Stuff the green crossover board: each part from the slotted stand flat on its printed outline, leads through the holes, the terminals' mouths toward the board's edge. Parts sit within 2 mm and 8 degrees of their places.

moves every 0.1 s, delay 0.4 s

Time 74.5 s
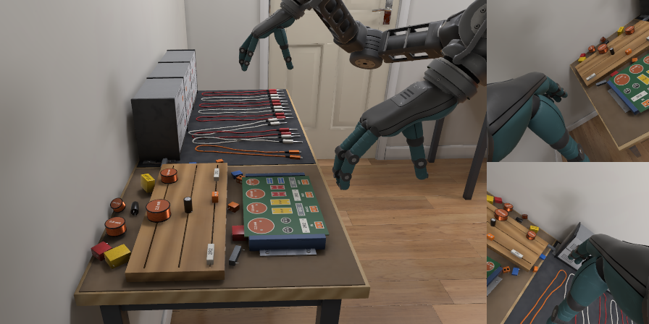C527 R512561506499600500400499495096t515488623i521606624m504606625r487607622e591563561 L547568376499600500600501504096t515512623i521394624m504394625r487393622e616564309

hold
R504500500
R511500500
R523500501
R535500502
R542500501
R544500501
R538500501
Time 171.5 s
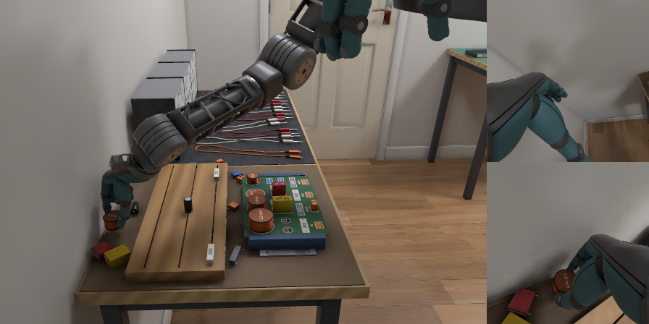C527 R431618419481596481430501571022t515521624i515572625m507544565r490542557e522551473 L529513335499600500590501544096t515512623i521394624m504394625r487393622e618509302

R513473506500491500500e503508533
R520481509500485500500
R525493510500482499500
R527500510500480499500
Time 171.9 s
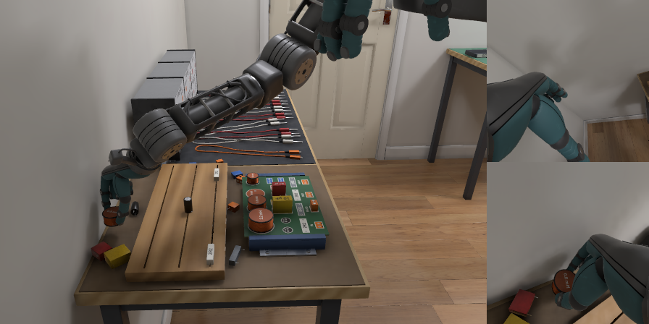C527 R431613419481596480429501571023t515521624i515572625m507544563r490543556e522552476 L529513335499600500590501544096t515512623i521394624m504394625r487393622e618509302

R527500510499479500500
R527500511499479500500
R527500511500479500500
R527500511500480499500e508495542
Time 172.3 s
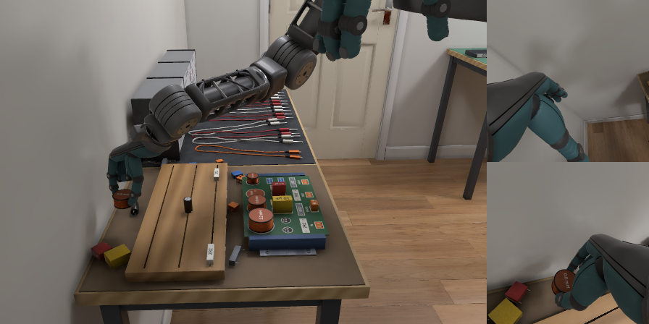C527 R439606422486596477416501555023t515521624i515572625m507545563r490543556e527557492 L529513335499600500590501544096t515512623i521394624m504394625r487393622e618509301

R526499511499480499500
R526499512499480499500
R526500511499479500500
R527500510500479500500
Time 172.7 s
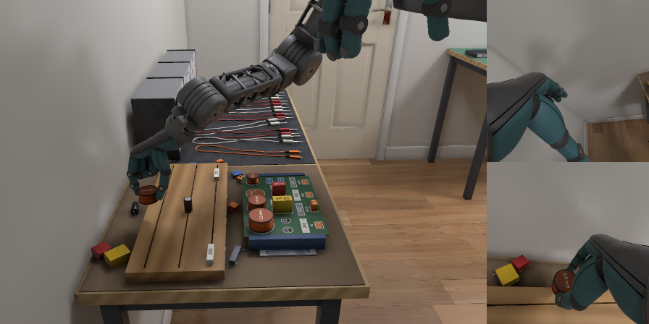C527 R450606427493596474404500528023t515521624i515572625m507545563r490543556e532557509 L529513335499600500590501544096t515512623i521394624m504394625r487393622e618509302

R526500511500480500500
R526499511499480499500
R526499512499480499500
R526499511500479499500
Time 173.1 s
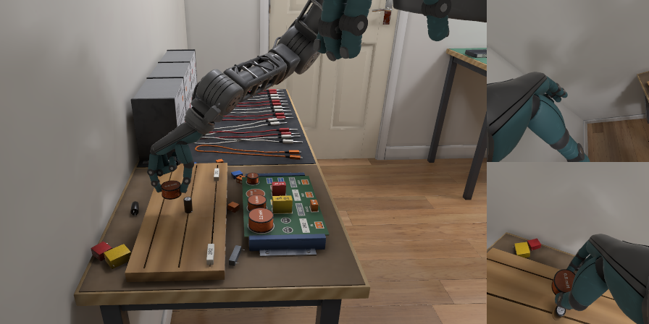C527 R461606431501596472400500500023t515521624i515572625m507545563r490543556e534552525 L529513335499600500590501544096t515512623i521394624m504394625r487393622e618509301

R526500511500479500500e492472527
R526500511499480499500
R526499511499480499500
R527499511500480499500
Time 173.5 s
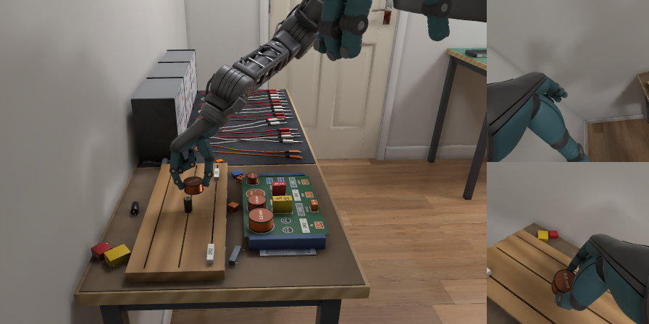C527 R472605436509596473404501472023t515521624i515572625m507545563r490543556e533544537 L529513335499600500590501544096t515512623i521394624m504394625r487393622e618509301

R527499510500480500500
R526499510499480499500
R526499510499479499500
R525499511500479500500
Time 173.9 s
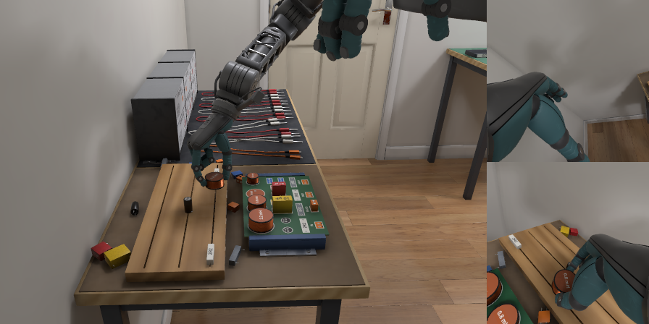C527 R483605440516596476416501445023t515521624i515572625m507545563r490543556e530532546 L529513335499600500590501544096t515512623i521394624m504394625r487393622e618509302

R525501510500480500500
R522509509500483499500
R518517506500487499500
R511521503500492500500
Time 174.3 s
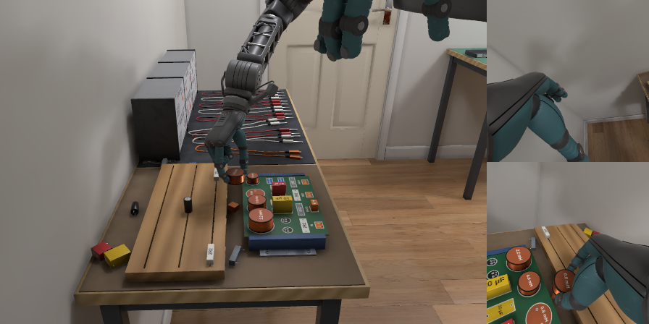C527 R494605444522596482435500424023t515521624i515572625m507545563r490543556e526522551 L529513335499600500590501544096t515512623i521394624m504394625r487393622e618509302

R505518501
R500512501
R499506500
hold
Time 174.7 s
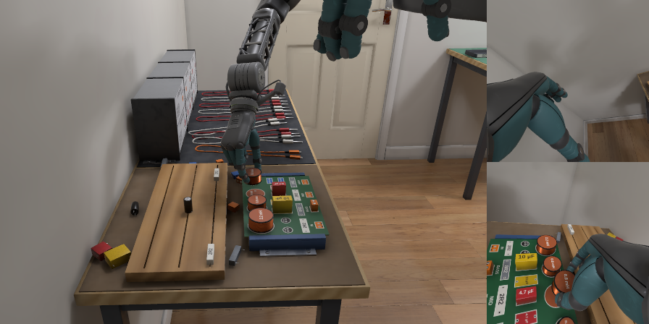C527 R503610448526596487453501412023t515521624i515572625m507545563r490543556e524521551 L529513335499600500590501544096t515512623i521394624m504394625r487393622e618509302

hold
R500500500
hold
hold
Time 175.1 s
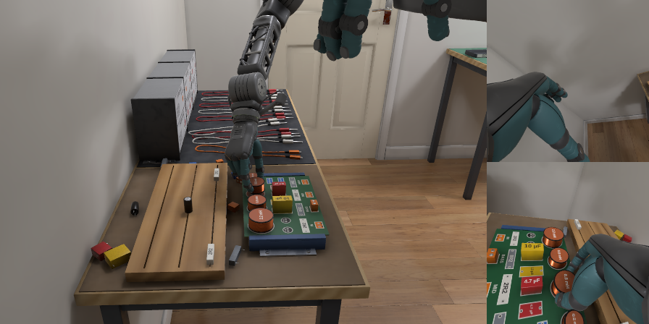C527 R503614448526596487454500411023t515521624i515572625m507545563r490543556e524522550 L529513335499600500590501544096t515512623i521394624m504394625r487393622e618509302

R500499500499501500500
R500498500499501501500
R500498500499501502500
R500499500499501502500
R500500500
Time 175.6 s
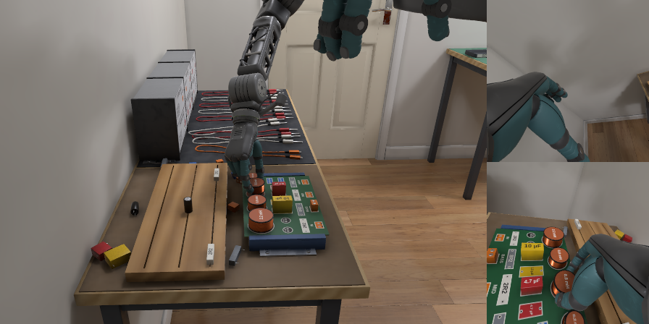C527 R503614448526596487454500411023t515521624i515572625m507545563r490543556e525522550 L529513335499600500590501544096t515512623i521394624m504394625r487393622e618509302

R500501500
hold
R500502500
R500502500
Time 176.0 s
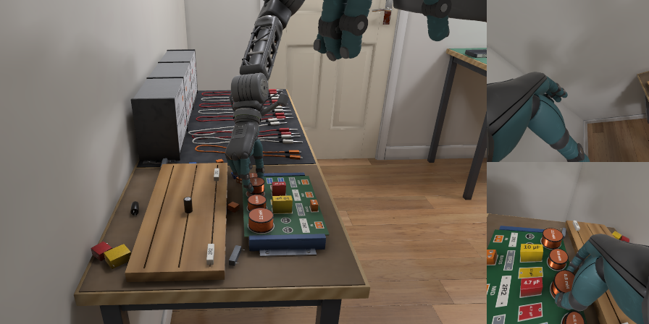C527 R503614448524596485453498412023t515521624i515572625m507545563r490543556e525522551 L529513335499600500590501544096t515512623i521394624m504394625r487393622e618509302

R500502500
R500501500
R500502500
hold
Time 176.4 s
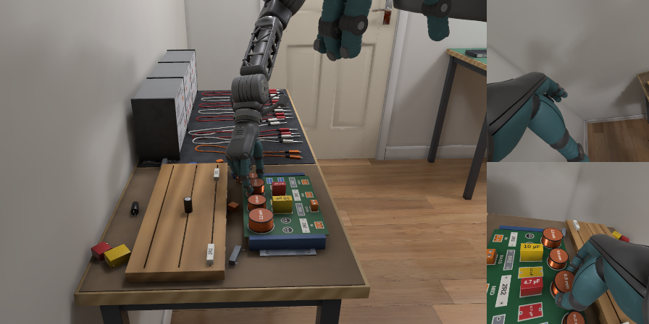C527 R503615448523596485453498412023t515521624i515572625m507545563r490543556e526523550 L529513335499600500590501544096t515512623i521394624m504394625r487393622e618509302

R500501500
hold
hold
R500502500
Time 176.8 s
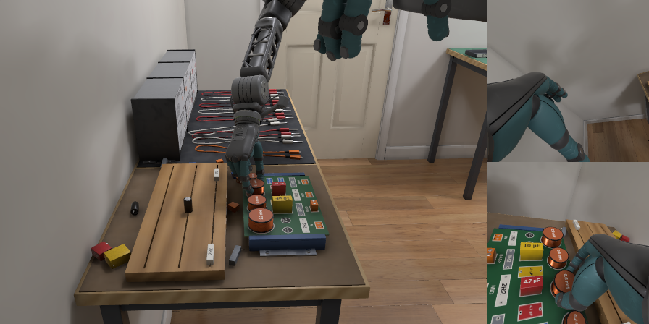C527 R503615447523596485453498412023t515521624i515572625m507545563r490543556e526523550 L529513335499600500590501544096t515512623i521394624m504394625r487393622e618509302

R500503500
R500503500
R500503500t501511498i501489498
Rt500504500i500496500
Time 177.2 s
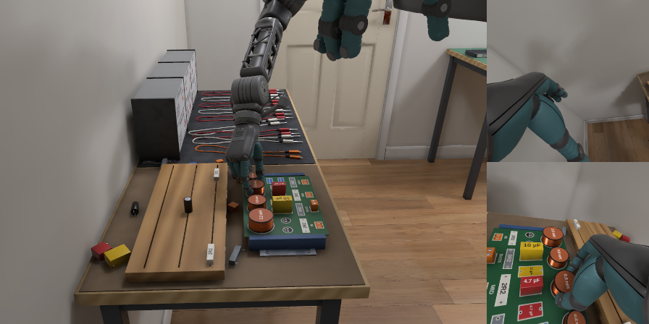C527 R503615447523596485453498412023t515521624i515572625m507545563r490543556e526523550 L529513335499600500590501544096t515512623i521394624m504394625r487393622e618509302

Rt500499500i500501500
Rt500497500i500503500
Rt500495500i500505500
Rt500495500i500506500m500499505r500499504
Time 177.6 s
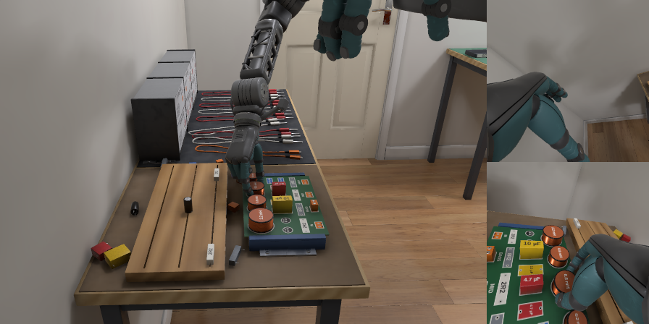C527 R503616447523596485453498412024t515520624i515572625m507545563r490543556e526524550 L529513335499600500590501544096t515512623i521394624m504394625r487393622e618509302

Rt500497500i500504500m500498507r500499505
Ri500501500m500498507r500499505
Rm500500506r500499506
Rm500501504r500499505
Rm500501503r500499504
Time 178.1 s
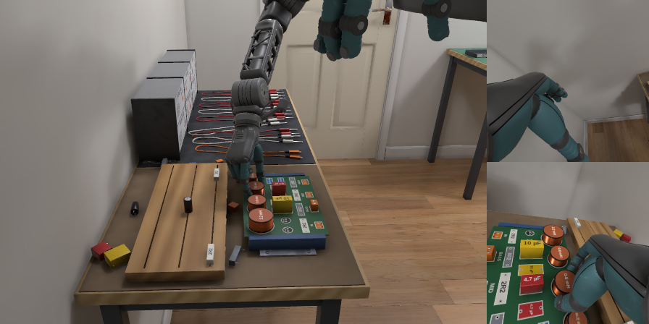C527 R503617447523596485453498412031t515515624i515578625m507544565r490542558e526524550 L529513335499600500590501544096t515512623i521394624m504394625r487393622e618509302

hold
hold
R500491501
R498483502500501500500
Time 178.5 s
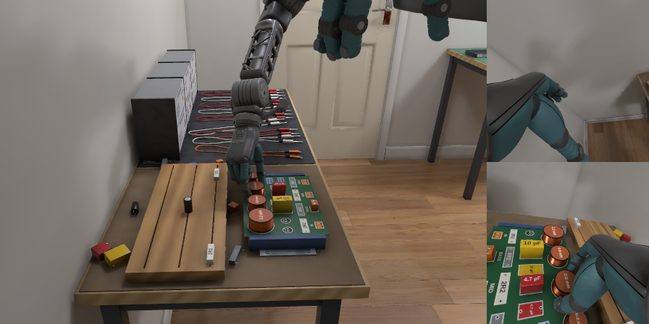C527 R503617447523596485453498412032t515514624i515578625m507543573r490540565e526524550 L529513335499600500590501544096t515512623i521394624m504394625r487393622e618509302

R492479508501505501500
R486482514503510502500t500505500i500495500
R482490521505514503500
R478497524506516503500t500505500i500495500
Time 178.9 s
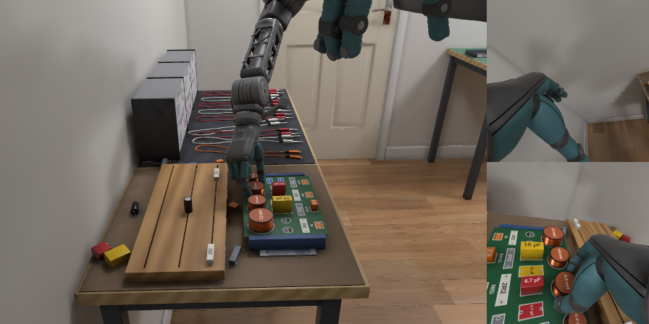C527 R503613448523596485452498412032t515514624i515578625m507543574r490540566e526522551 L529513335499600500590501544096t515512623i521394624m504394625r487393622e618509302

R477502525506517504500t500504500i500495500
R476502526506518504500t500504500
R476503526506518504500t501500500i500499500
R475503526506518504500t501505499i501494499r500500499
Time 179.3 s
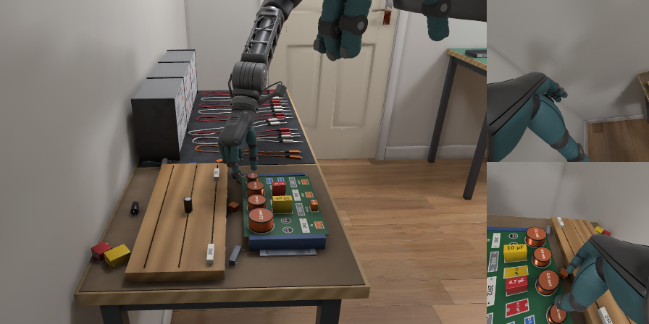C527 R496609455518598487438501422025t515519624i515574625m507543574r490540566e528517555 L529513335499600500590501544096t515512623i521394624m504394625r487393622e618509301

R476503525506518504500t500502500i500499500r500500501
R476502525507518504500t500505499i501495499r500500499
R476502525507517504500t499500500i500502500r500500501
R475503525507517504500
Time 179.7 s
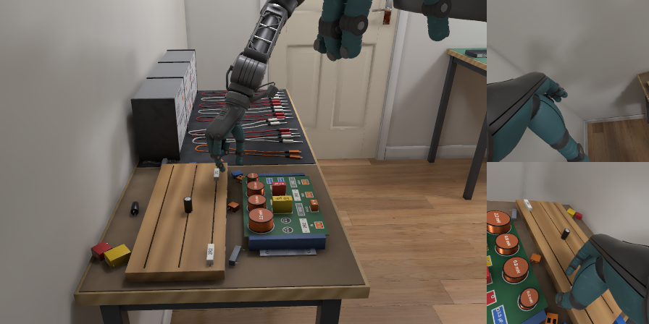C527 R485610466510599492420503440020t515522624i515570625m507543574r490540566e532517558 L529513335499600500590501544096t515512623i521394624m504394625r487393622e618509302

R476503526506518504500e503507498
R476503526506518504500
R475503525506517504500
R476504524506517503500
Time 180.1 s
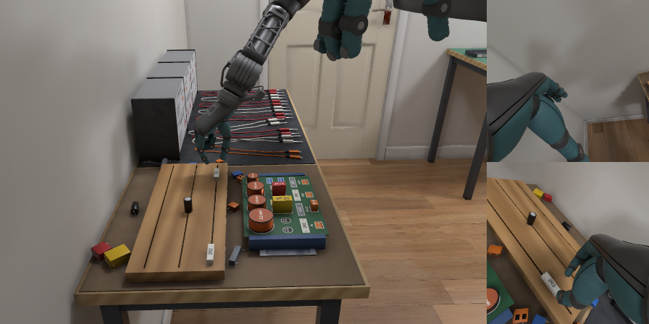C527 R475611476503600499408503461017t515525624i516569625m507543574r490540566e535519558 L529513335499600500590501544096t515512623i521394624m504394625r487393622e618509302

R480510520506515503500
R484516516505511503500
R492519509503506502500
R497516504
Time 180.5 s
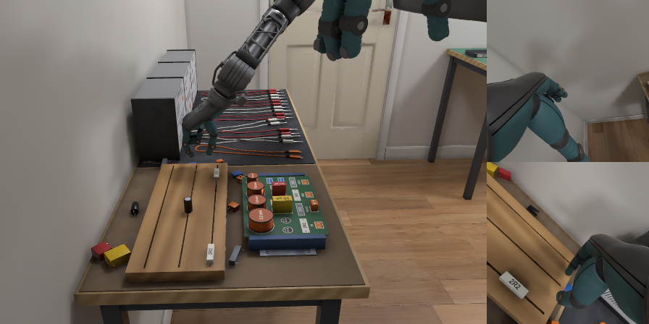C527 R465612487499600506401500485018t515524624i515570625m507543574r490540566e536523556 L529513335499600500590501544096t515512623i521394624m504394625r487393622e618509302

R499509501
hold
R500500500
hold
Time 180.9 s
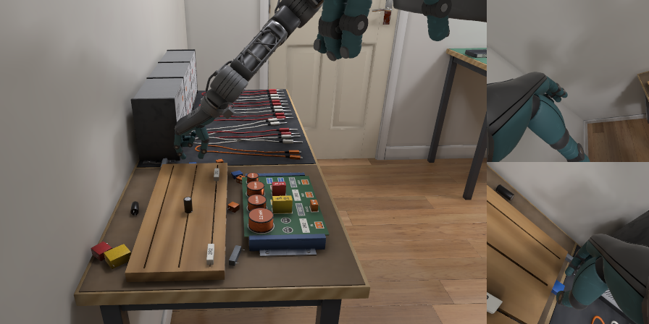C527 R461619492498599511400498496018t515524624i515570625m507543574r490540566e537530552 L529513335499600499590501544096t515512623i521394624m504394625r487393622e618509302

hold
R500505500
R500510500501500499500
R501512500
R500510500
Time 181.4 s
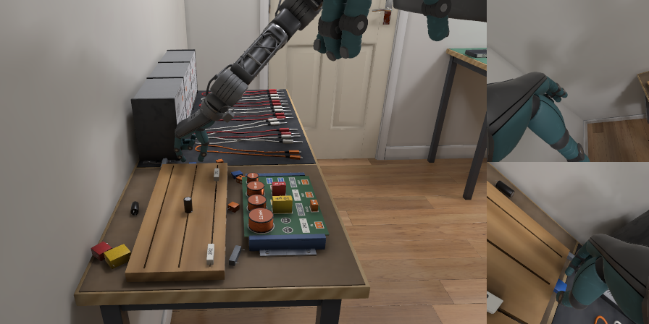C527 R461620492498599511400498496018t515524624i515570625m507543574r490540566e537531552 L529513335499600500590501544096t515512623i521394624m504394625r487393622e618509302

hold
hold
hold
R500500500t500504500i500491500
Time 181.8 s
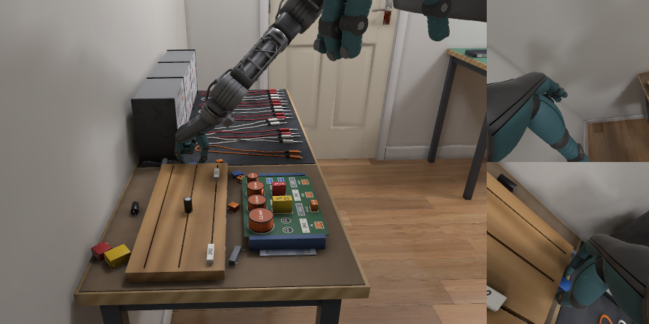C527 R461624492499599512400499496018t515524624i515570625m507543574r490540566e538533550 L529513335499600499590501544096t515512623i521394624m504394625r487393622e618509302

hold
Ri500496500
Rt500503500i500497500
Rt500503500
Rt500503500i500498500
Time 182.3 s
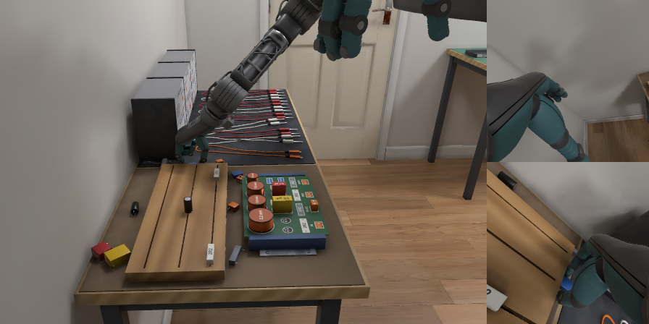C527 R461624492498599512400499496012t515527624i515563625m507543574r490540566e538534550 L529513335499600500590501544096t515512623i521394624m504394625r487393622e618509302

Rt501500500
Rt501505499i501494498m500500499r500500499
Rt501511497i502488496m500500497r500500497
Rt501514496i502486495
R500496500m500500497r500500497
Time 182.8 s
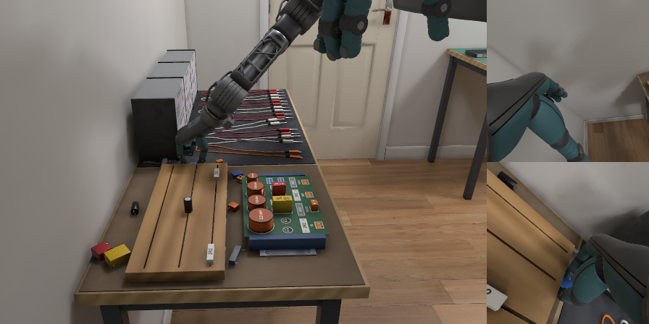C527 R461624492498599512400499496009t515529624i515562626m507543574r490540566e538534550 L529513335499600500590501544096t515512623i521394624m504394625r487393622e618509302

R500488500m500500497r500500497
R499482500m500500497r500500497
R499481500m500500497r500500497
R500487500
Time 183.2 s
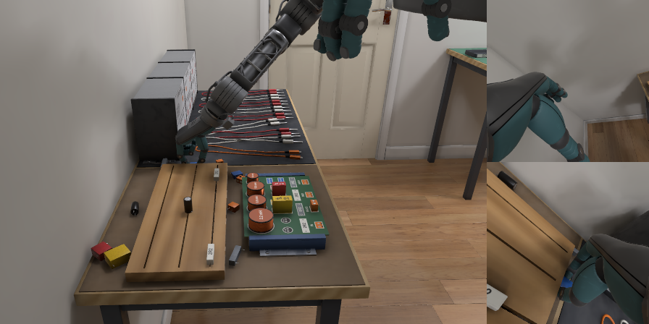C527 R461624492498599512400499496007t515530624i516560625m507544571r490540563e538534550 L529513335499600500590501544096t515512623i521394624m504394625r487393622e618509302

R501494500m500500497r500501497
hold
Rm500500497r500501498
hold
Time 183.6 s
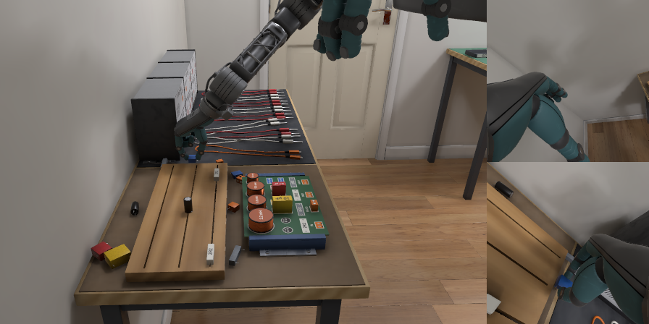C527 R460617492498599512400499496007t515530624i516560625m507544567r490540560e537530553 L529513335499600500590501544096t515512623i521394624m504394625r487393622e618509301

R500498500m500501498r500501499
R500491497500498500500e494492503
R500484493500495500500
R499485487500489500500t501513496r500501499
R500492482500484499500
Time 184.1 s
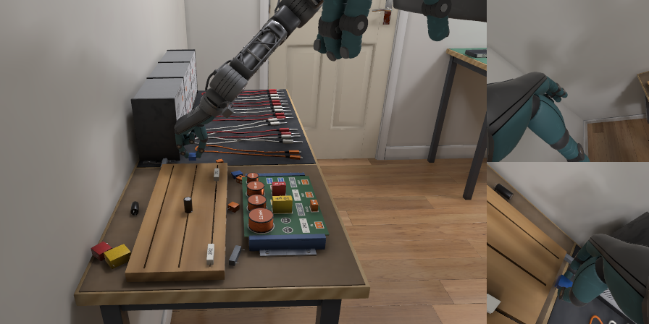C527 R461617492498599512400499496007t515530624i516560625m507544564r490541557e537529553 L529513335499600500590501544096t515512623i521394624m504394625r487393622e618509302

R500497478500481499500
R499498477500481500500
R499499476500480500500
R500499476500480500500
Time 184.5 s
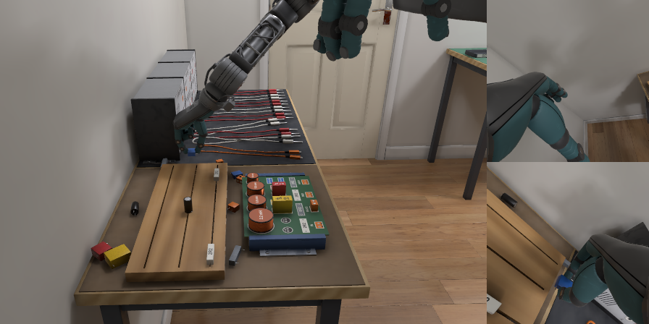C527 R461612488497599512401499485007t515530624i516560625m507545563r490543556e534525554 L529513335499600500590501544096t515512623i521394624m504394625r487393622e618509301

R500499476500480500500
R500499477500480500500
R500499477500480500500
R499499477500480500500
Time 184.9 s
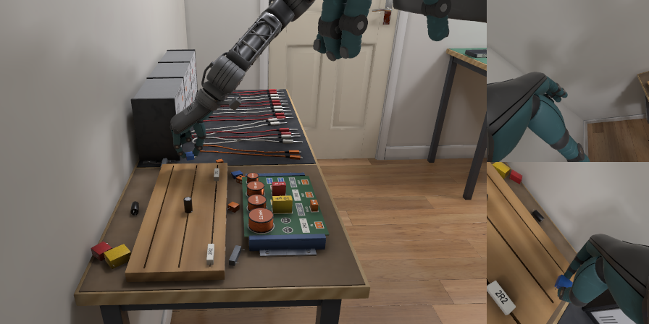C527 R460611479494599511409499459007t515530624i516560625m507545563r490543556e531525553 L529513335499600499590501544096t515512623i521394624m504394625r487393622e618509302

R499499477500480500500
R499499476500480499500
R500499477500480499500
R499498477499480500500
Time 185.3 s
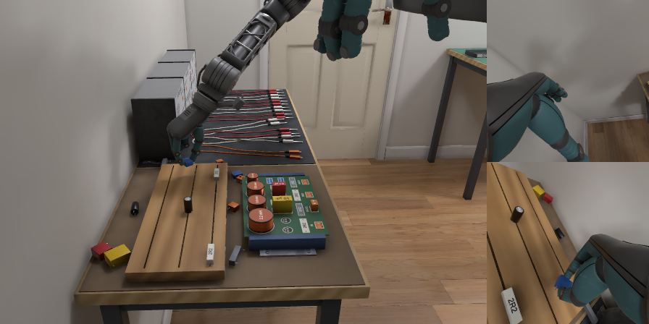C527 R460611469491599510424500435007t515530624i516560625m507545563r490543556e527525550 L529513335499600499590501544096t515512623i521394624m504394625r487393622e618509301

R499499477500480500500
R499499477500480500500
R500499476500479500500
R499499477500479500500
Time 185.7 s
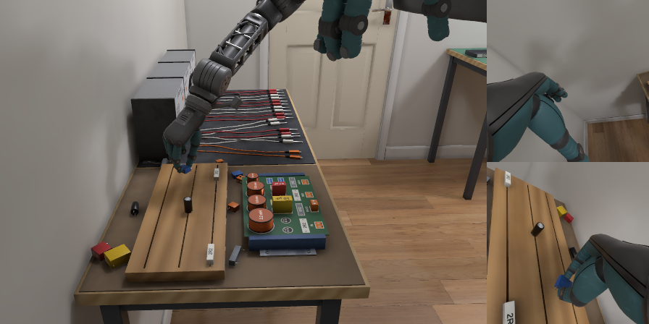C527 R460610459489599508445500417007t515530624i516560625m507545563r490543556e521524546 L529513335499600499590501544096t515512623i521394624m504394625r487393622e618509302

R499499477500480500500
R500498476500480500500
R500499476500480499500
R499499476500479499500
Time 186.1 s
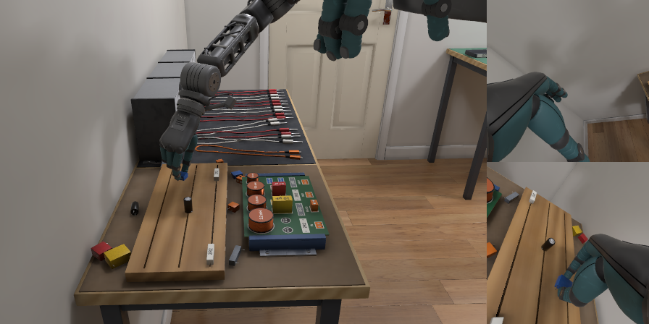C527 R460610450487599504470500404007t515530624i516560625m507545563r490543556e515525540 L529513335499600499590501544096t515512623i521394624m504394625r487393622e618509301

R499499476500479500500
R500498477500480500500
R499499477501480500500
R499499477501480500500
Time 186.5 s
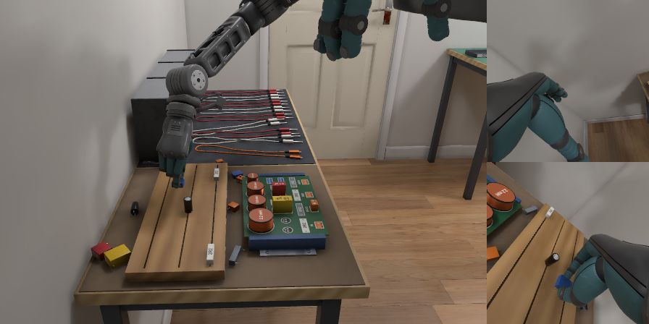C527 R460609440487599500498500400007t515530624i516560625m507545563r490543556e510528532 L529513335499600499590501544096t515512623i521394624m504394625r488393622e618509302

R499499476500480500500
R499500477500480500500
R499509481500483500500e491504468
R499518485501487500500
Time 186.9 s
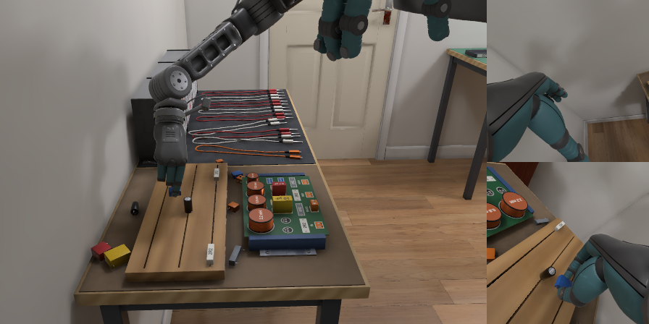C527 R460609431487599497526501404007t515530624i516560625m507545563r490543556e506531521 L529513335499600499590501544096t515512623i521394624m504394625r488393622e618509302

R500522493501493501500
R500519497
R500515501
R500510500t500510497i501490497
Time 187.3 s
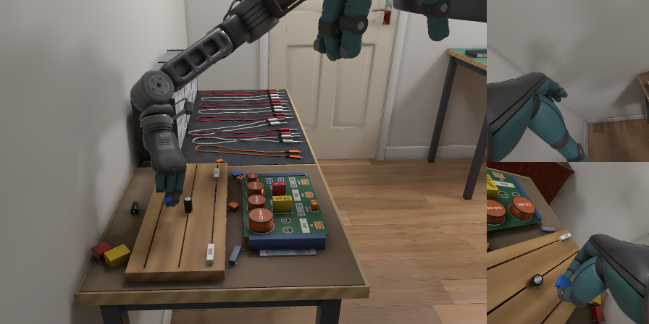C527 R460611422488599494550501413007t515530624i516560625m507545563r490543556e503534508 L529513335499600499590501544096t515512623i521394624m504394625r487393622e618509302

R500505500t500503499i500497499
Rt500499500i500501500
Rt501497500i500503500
Rt501496500i500505500
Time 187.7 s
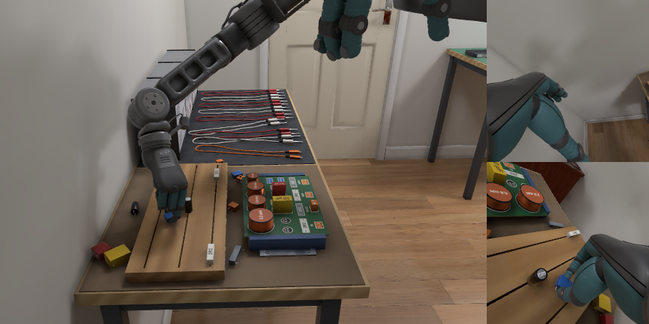C527 R460618420488599494553502415007t515530624i516560625m507545563r490543556e504536504 L529513335499600499590501544096t515512623i521394624m504394625r487393622e618509302

hold
Rt500499500
hold
hold
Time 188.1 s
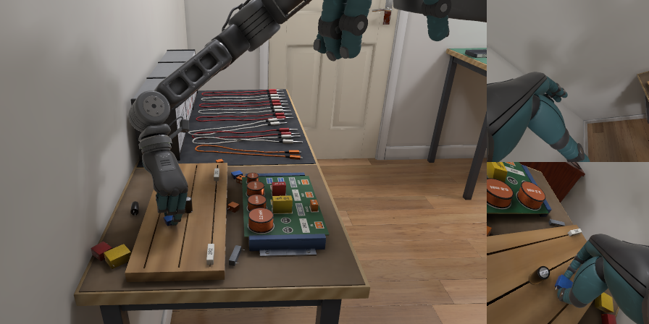C527 R460619420488599494553502415011t515528624i516562625m507545563r490543556e504536504 L529513335499600500590501544096t515512623i521394624m504394625r487393622e618509302

hold
R500493500499502501500t499496500i499508500m500499505r500498504
R501487500499506503500t499495500i499510500m500498507r500497506
R501489500499510506500i500507500m499498507r500498508
R502496500499514508500i500501500m499500506
R502499499498516510500r500500504
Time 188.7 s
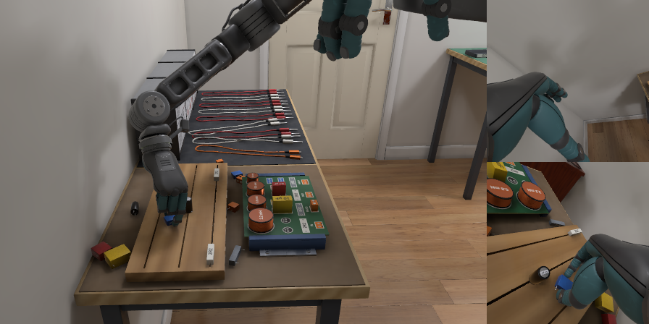C527 R460619420488599494553502415015t515526624i515566625m507545563r490543556e504536505 L529513335499600500590501544096t515512623i521394624m504394625r487393622e618509302

R502499499498517511500m500501503
R502500499498517511500
R503500498498517511500
R504500498498517511500
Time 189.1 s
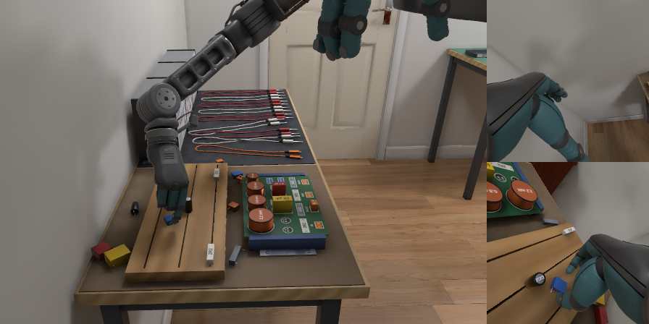C527 R460615420478597495539504408022t515521624i515574625m506543572r490540564e505535514 L529513335499600500590501544096t515512623i521394624m504394625r487393622e618509301

R503500497498517511500
R502501498499518511500
R502500497500518511500
R502500497501518511500
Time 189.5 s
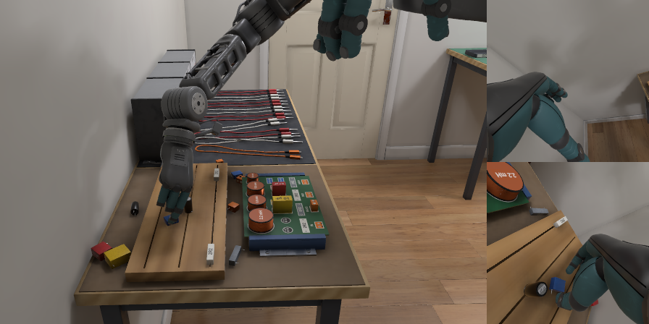C527 R460615420463593500516506401023t515521624i515573625m506543574r490540566e509536520 L529513335499600500590501544096t515512623i521394624m504394625r487393622e618509301

R501500497501518511500
R500500497502518512500
R501499497503517512500
R501500497504517511500
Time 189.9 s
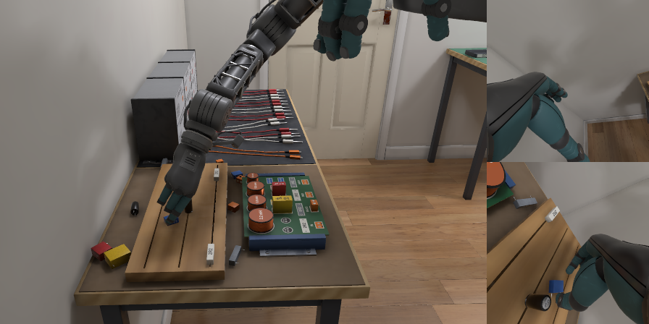C527 R461614420451587509490505401023t515521624i515573625m506543574r490540566e519546519 L529513335499600500590501544096t515512623i521394624m504394625r487393622e618509301

R500500497505518510500
R500500496505518510500
R500500496506517510500
R500500497506517510500
